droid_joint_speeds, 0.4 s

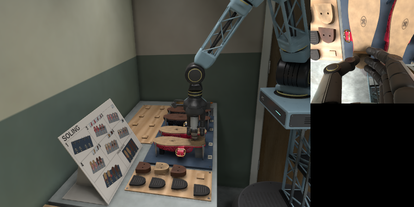R joints -50 29 -33 125 28 33 94, 539 192 116, 0 0 -100, -14 -99 0, 12, tips 0 -19 175, 30 19 178, 0 16 177, -30 17 177. Torso joints 489. Camera 592 1146 604, 12 -94 -33, -99 -10 -6

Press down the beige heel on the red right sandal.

[0.07, 0.07, 0.08, 0.00, 0.07, -0.07, -0.08, 0.86, 0.000, -0.006, 0.001, 0.000, 0.000, 0.000, 0.000, 0.005, 0.002, 0.000, 0.003, 0.001, -0.001]
